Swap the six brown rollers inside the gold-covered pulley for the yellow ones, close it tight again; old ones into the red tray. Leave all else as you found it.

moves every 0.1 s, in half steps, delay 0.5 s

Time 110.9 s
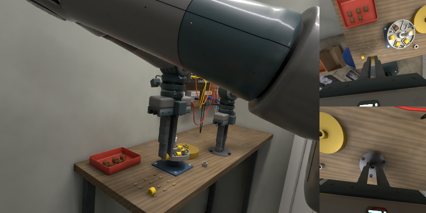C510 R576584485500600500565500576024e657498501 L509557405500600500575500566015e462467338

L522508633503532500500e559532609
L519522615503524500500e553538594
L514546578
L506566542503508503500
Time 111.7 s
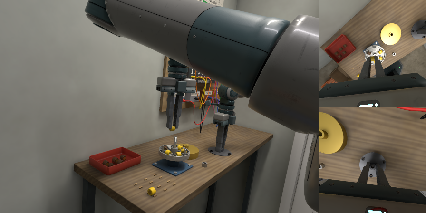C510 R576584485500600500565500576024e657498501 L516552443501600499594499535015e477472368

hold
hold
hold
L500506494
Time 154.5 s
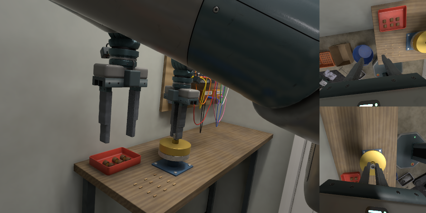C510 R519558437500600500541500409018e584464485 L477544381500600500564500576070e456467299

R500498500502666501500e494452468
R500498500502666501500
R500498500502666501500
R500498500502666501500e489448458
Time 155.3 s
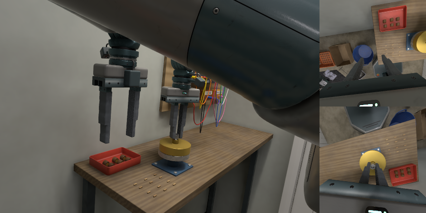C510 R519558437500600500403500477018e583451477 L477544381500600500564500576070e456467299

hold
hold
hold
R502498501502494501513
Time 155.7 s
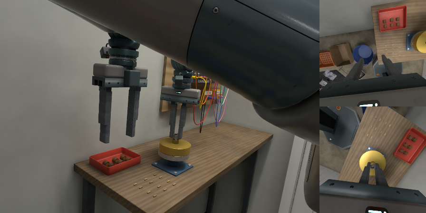C510 R519558437500600500410500543018e582445472 L477544381500600500564500576070e456467299

R502498501502484501500
R503498500500444500500
R504498498500400500500
R503500500500364500500e503548537
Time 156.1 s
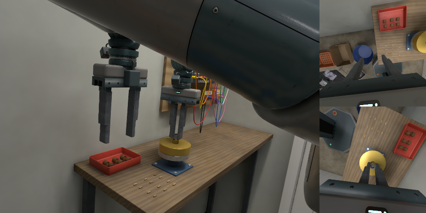C510 R519558437500600500412500547018e582444472 L477544381500600500564500576070e456467299

R503500500500346500500
R503500500500340500500
R503498500500338500500
R502498501500338500500e503550530
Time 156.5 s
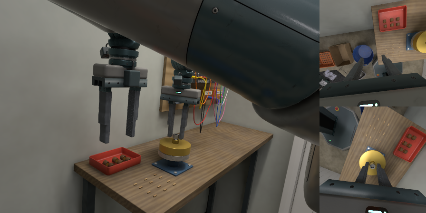C510 R519558437500600500403500526031e582446474 L477544381500600500564500576070e456467299

R502498501500338500500
R501498498500338500500
R501500498500338500500e500544521
R501498498500338500500
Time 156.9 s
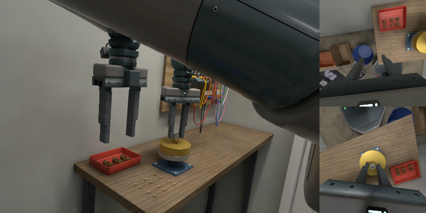C510 R519558437500600500416500446031e583454480 L477544381500600500564500576070e456467299

R503500500500340500500
R503498500500338500500e501536517
R503500500500338500500
R503498500500338500500
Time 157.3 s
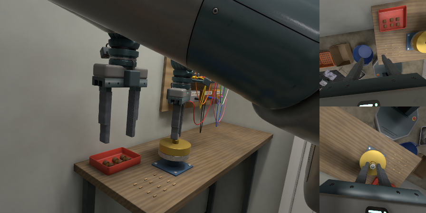C510 R519558437500600500487500401031e584461484 L477544381500600500564500576070e456467299

R501498498500338500500e498538514
R503498500500338500500
R501498498500338500500e499528510
R503500500500338500500
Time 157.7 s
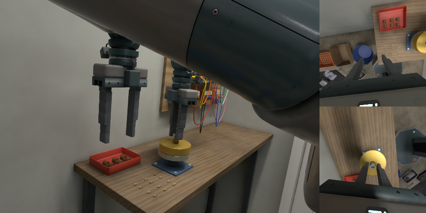C510 R519558437500600500568500426031e584467486 L477544381500600500564500576070e456467299

R503500500500338500500
R503498500500338500500e495532506
R500498500500338500500
R500498500500338500500e496524505
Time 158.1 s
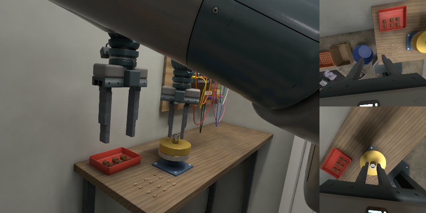C510 R519558437500600500600500493031e584471488 L477544381500600500564500576070e456467299

R502498501500346500500
R503498500500388500500
R503498500500434500469
R501498498500476500500
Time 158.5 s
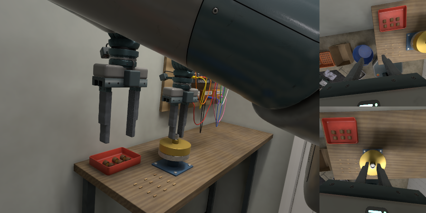C510 R519558437500600500561500579031e585477490 L477544381500600500564500576070e456467299

R503500500502506501500
R503500500502552501500
R503500500500596500500e497486495
R503500500500630500500
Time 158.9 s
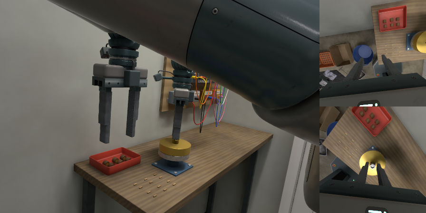C510 R519558437500600499498501600018e585480491 L477544381500600500564500576070e456467299

R503500500500648500500
R503500500500652500500e495478490
R503500500500656500500
R501500498500656500500e496472489
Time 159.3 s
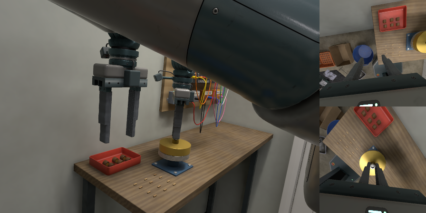C510 R519558437500600500515500599018e585479491 L477544381500600500564500576070e456467299

R501500498500656500500
R501500498500656500500
R501500498500658500500e496472489
R501500498500662500500
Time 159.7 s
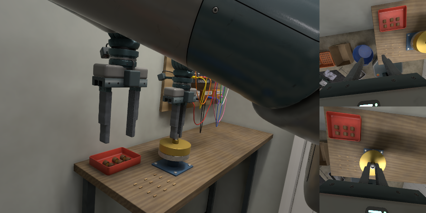C510 R519558437500600500581500558018e585475489 L477544381500600500564500576070e456467299

R501500498500662500500e496466486
R501500498500664500500
R501500498500664500500
R501500498500664500500e496466483
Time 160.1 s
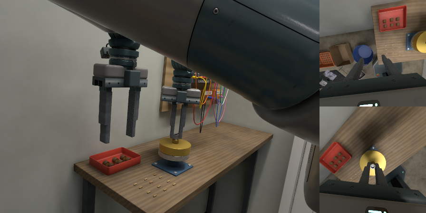C510 R519558438500600500598500478018e585471488 L477544381500600500564500576070e456467299

R500500500500664500500
R500500500500662500500
R500500500502662501500e496460478
R500500500502664501500
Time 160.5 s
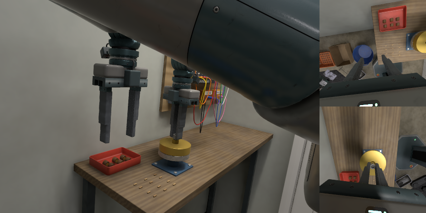C510 R519558437500600500545500411018e584465486 L477544381500600500564500576070e456467299

R500500500502664501500e494454471
R500500500502664501500
R500500500502664501500
R500500500502664501500e489450461
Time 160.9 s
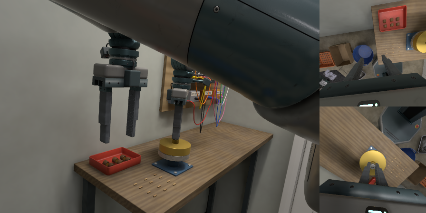C510 R519558437501600500471500404018e584461484 L478544381500600500564500576070e456467299

R500500500502662501500
R502498501500632500500
R502498501500586500500
hold
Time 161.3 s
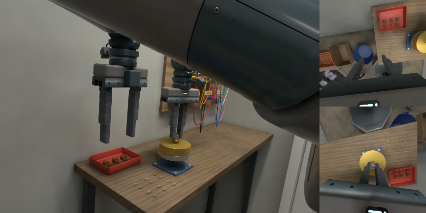C510 R519558437500600500408500461018e583454479 L477544381500600500564500576070e456467299

hold
hold
L503498500
R502498501502500501513
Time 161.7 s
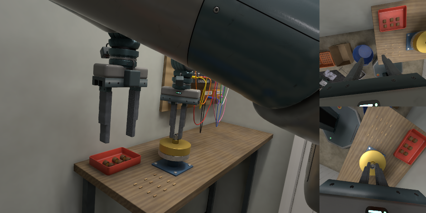C510 R519558437500600500409500540018e582447474 L477544381500600500564500576070e456467299

R502498501502496501500
R501498498500492500500
R503498497500460500500
R501498498500416500500
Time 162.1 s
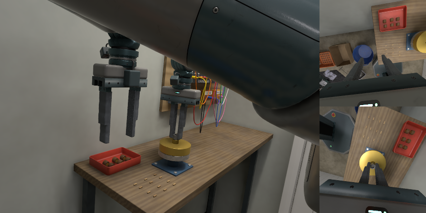C510 R519558437500600500414500551018e582445472 L477544381500600500564500576070e456467299

R503500500500376500500e504544532
R503500500500352500500
R503500500500342500500
R503498500500338500500
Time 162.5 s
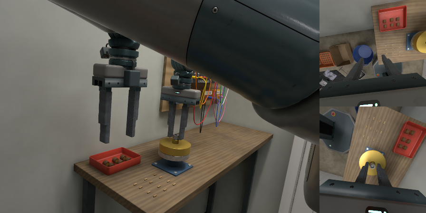C510 R519558437500600500411500546031e582445473 L477544381500600500564500576070e456467299

R502498501500338500500e504548532
R502498501500338500500
R502498501500338500500
R503500500500338500500e502544523
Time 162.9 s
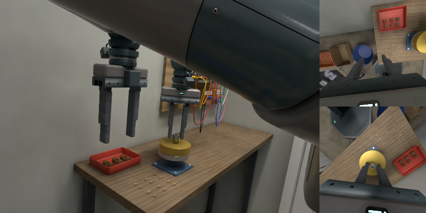C510 R519558437500600500403500478031e583452478 L477544381500600500564500576070e456467299

R503500500500338500500
R503500500500338500500
R501498498499338502500e501538517
R503498500500338500500
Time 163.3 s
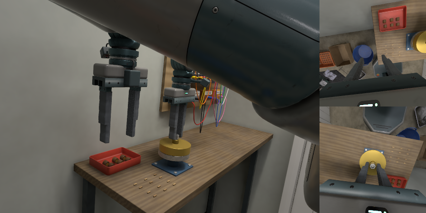C510 R519558437501600500455500411031e584459482 L477544381500600500564500576070e456467299

R503498500500338500500
R503498500500338500500e499534513
R501498498500338500500
R501498498500338500500
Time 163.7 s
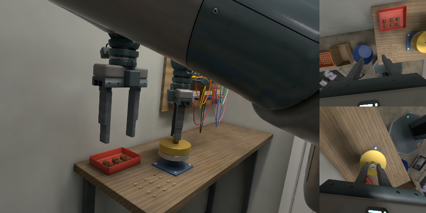C510 R519558437500600500539500408031e584466486 L477544381500600500564500576070e456467299

R501500498500336500500e495534509
R503500500500336500500
R503498500500338500500
R503498500500342500500e499526507
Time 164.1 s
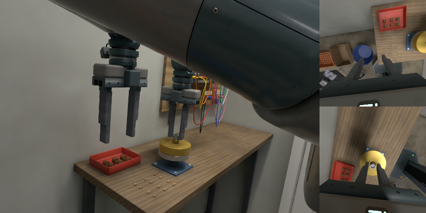C510 R519558437500600500596500471031e585470488 L477544381500600500564500576070e456467299

R503498500500344500500
R502498501500346500500
R501500498500366500500
R501498498500410500500
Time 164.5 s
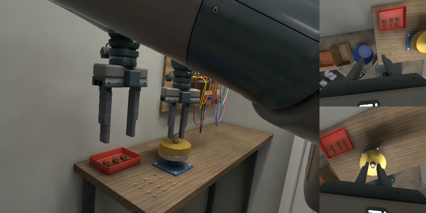C510 R519558437500600500589500545031e584474489 L477544381500600500564500576070e456467299

R501500498502454501469
R503498500502488501500e497496497
R503498500500522500500
R503498500500570500500
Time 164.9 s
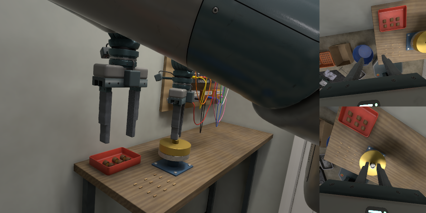C510 R519558438500600500517500599031e585479491 L477544381500600500564500576070e456467299

R503498500500612500500e495486493
R503498500500640500500
R503498500500650500500e495478490
R503498500500654500500
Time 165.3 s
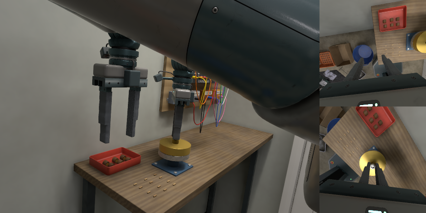C510 R519558437500600500500500600018e584480491 L477544381500600500564500576070e456467299

R503498500500654500500e496472489
R501498498500656500500
R501498498500656500500
R501498498500658500500e496472489
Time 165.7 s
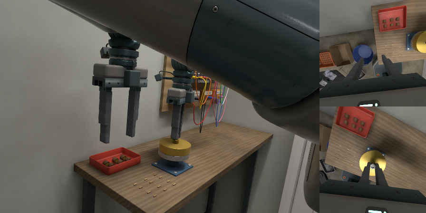C510 R519558437500600500560500580018e585477490 L477544381500600500564500576070e456467299

R501498498500660500500
R501498498500662500500e496468486
R501498498500662500500
R501498498500662500500e498466485
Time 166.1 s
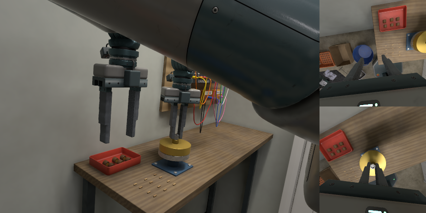C510 R519558438500600500600500509018e584473489 L478544381500600500564500576070e456467299

R501498498500664500500
R501498498500664500500
R500498500500664500500e496462480
R500498500500664500500
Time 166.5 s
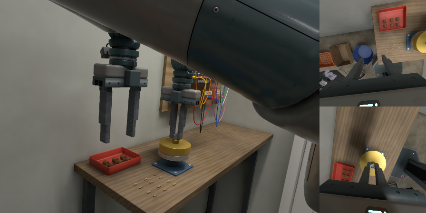C510 R519559438500600500579500438018e584469487 L478544381500600500564500576070e456467299

R500498500502662501500
R500498500502664501500
R500498500502664501500e492458472
R500498500502664501500
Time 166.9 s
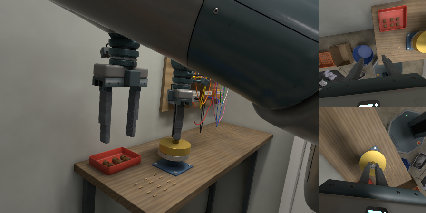C510 R519559437500600500492500400018e584463484 L478544381500600500564500576070e456467299

R500498500500662500500e489452464
R500498500500662500500
R502498501500654500500
R502498501500616500500
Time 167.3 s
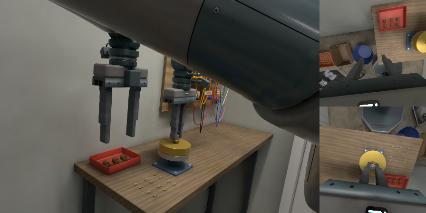C510 R519559437500600500418500442018e583456481 L478544381500600500564500576070e456467299

hold
hold
hold
hold
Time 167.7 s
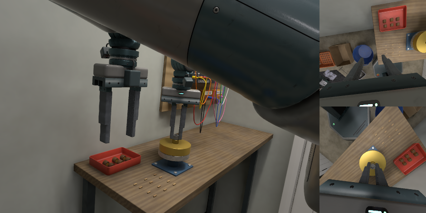C510 R519559437500600500401500515018e583450477 L478544381500600500564500576070e456467299

hold
R502498501500496500513
R502498501500486500500
R503498500500446500500
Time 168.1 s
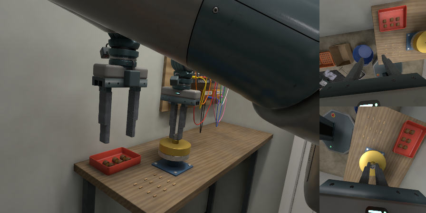C510 R519559437500600500415500552018e582446473 L477544381500600500564500576070e456467299

R504498498502404501500
R504500498502370501500
R503500500500354500500e504546532
R501500498500348500500
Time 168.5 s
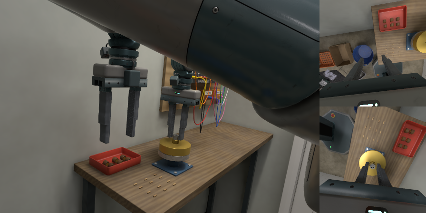C510 R519559437500600500414500552031e582446473 L477544381500600500564500576070e456467299

R500498500500346500500
R501498498500346500500
R502498501500346500500
R503498500500346500500e502542523
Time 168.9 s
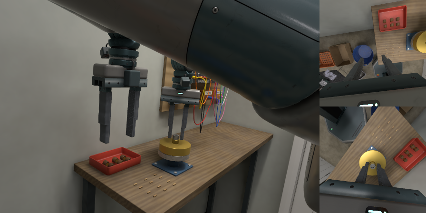C510 R519559437500600500400500505031e583449476 L477544381500600500564500576070e456467299

R503500500500346500500
R503498500500346500500
R503498500500346500500e500540518
R503498500500344500500
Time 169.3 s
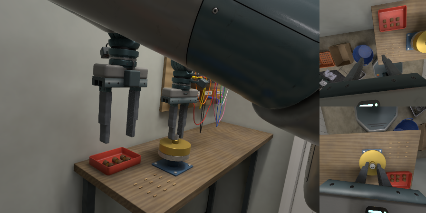C510 R519559437500600500436500423031e584458482 L477544381500600500564500576070e456467299

R503500500500344500500e499532513
R501500498500344500500
R501498498500346500500
R501498498500346500500e499532513
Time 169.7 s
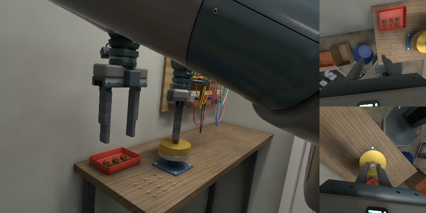C510 R519559437500600500513500401031e584464485 L477544381500600500564500576070e456467299

R503498500500346500500
R502498501500346500500
R503498500500352500500e499526507
R503500500500392500500
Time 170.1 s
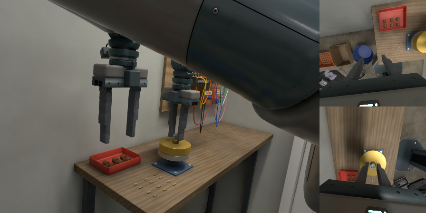C510 R519559437500600500583500444031e584469487 L477544381500600500564500576070e456467299

R501498498500436500469
R501498498500478500500
R501498498500506500500
R501498498500550500500
